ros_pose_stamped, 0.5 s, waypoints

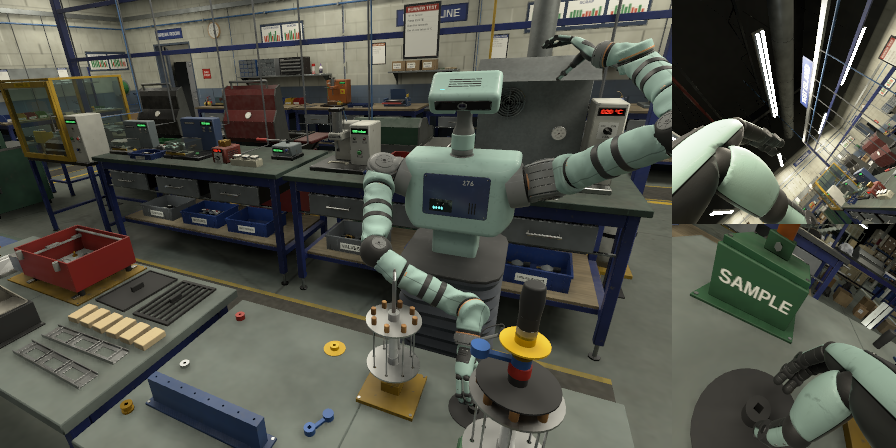R 424 131 49, 7 26 -96, 97 -26 0, 39, tips 13 14 105, 20 65 105, 6 65 106. L -152 209 791, -38 -78 -50, 25 43 -87, 81, tips 13 10 103, 18 -89 104, 3 -90 105. Base. Camera 1185 167 812, -82 -42 -39, -44 90 -4
right_pose: {position: {x: 0.4238, y: 0.1309, z: 0.0486}, orientation: {x: -0.786, y: -0.602, z: -0.110, w: 0.082}}
right_gripper: {position: 0.0386}
right_thumb: {thumb_x: 0.0130, thumb_y: 0.0136, thumb_z: 0.1047}
right_index: {index_x: 0.0203, index_y: 0.0647, index_z: 0.1055}
right_middle: {middle_x: 0.0056, middle_y: 0.0649, middle_z: 0.1055}
left_pose: {position: {x: -0.1522, y: 0.2091, z: 0.7908}, orientation: {x: -0.212, y: -0.840, z: 0.489, w: 0.106}}
left_gripper: {position: 0.0806}
left_thumb: {thumb_x: 0.0128, thumb_y: 0.0103, thumb_z: 0.1033}
left_index: {index_x: 0.0178, index_y: -0.0890, index_z: 0.1043}
left_middle: {middle_x: 0.0034, middle_y: -0.0895, middle_z: 0.1052}
base: {forward: 0.0000, left: 0.0000, turn_left: 0.000}

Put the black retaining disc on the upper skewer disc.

right_pose: {position: {x: 0.4267, y: 0.1392, z: 0.0204}, orientation: {x: -0.786, y: -0.602, z: -0.113, w: 0.086}}
right_gripper: {position: 0.0218}
right_thumb: {thumb_x: 0.0131, thumb_y: 0.0219, thumb_z: 0.1048}
right_index: {index_x: 0.0203, index_y: 0.0551, index_z: 0.1055}
right_middle: {middle_x: 0.0056, middle_y: 0.0550, middle_z: 0.1056}
left_thumb: {thumb_x: 0.0127, thumb_y: 0.0103, thumb_z: 0.1033}
base: {forward: 0.0000, left: 0.0002, turn_left: 0.000}
